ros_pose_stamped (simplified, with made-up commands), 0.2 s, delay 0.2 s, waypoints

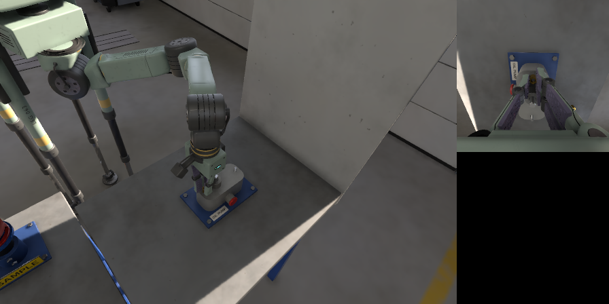R 779 -51 929, 0 0 -100, -97 23 0, 11. Base. Camera 1012 -368 1501, -32 59 -74, 83 55 7
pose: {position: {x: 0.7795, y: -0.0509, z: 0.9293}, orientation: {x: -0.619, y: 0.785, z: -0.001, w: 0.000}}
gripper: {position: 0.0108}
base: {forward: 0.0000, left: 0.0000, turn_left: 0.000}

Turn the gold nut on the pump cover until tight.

pose: {position: {x: 0.7792, y: -0.0502, z: 0.9295}, orientation: {x: -0.618, y: 0.786, z: -0.001, w: 0.000}}
gripper: {position: 0.0170}
base: {forward: 0.0000, left: 0.0002, turn_left: 0.000}
